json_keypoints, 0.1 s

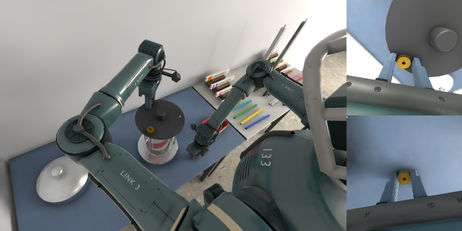R 323 -53 15, 1 0 -100, -1 -100 0, 25. L 518 87 281, 1 0 -100, -65 76 0, 33. Base. Camera 122 315 766, 47 -43 -77, -56 -82 11
{"right": {"points": [321.3, -52.8, 135.2, 323.3, -30.5, 15.2, 322.7, -75.3, 15.2]}, "left": {"points": [517.5, 86.6, 401.4, 500.7, 107.2, 281.4, 535.7, 66.8, 281.5]}, "base": [0.0, 0.0, 0.000]}

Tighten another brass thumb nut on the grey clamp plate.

{"right": {"points": [321.3, -52.7, 135.2, 323.3, -33.5, 15.2, 322.8, -72.5, 15.2]}, "left": {"points": [517.9, 86.5, 401.6, 500.0, 95.6, 281.6, 536.6, 78.5, 281.6]}}
